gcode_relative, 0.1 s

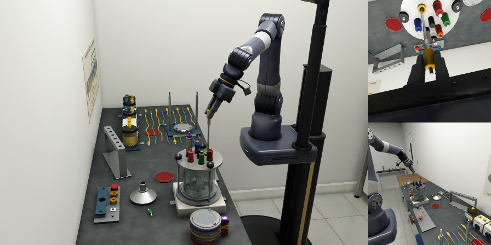R 414 326 1223, 48 7 -87, -14 99 0, 18. Base. Camera 673 1534 1713, -12 -91 -39, -99 13 0

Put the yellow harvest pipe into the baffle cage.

G91 G1 X0.1 Y0.6 Z-2.8 A0.0 B0.0 C0.0 S10.7
